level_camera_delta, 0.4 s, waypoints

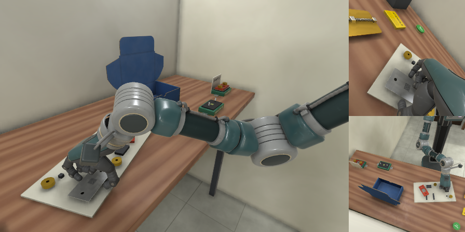R -166 336 303, 0 100 0, -97 0 25, 36, tips 15 12 113, 15 82 113, 6 44 74, -10 40 66, -22 39 60. Base. Camera 345, 2 46 89, 100 -5 0

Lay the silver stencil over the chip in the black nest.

R500502500500500500493t501505494i501494494m500500500r500500500l500500500 B500500500
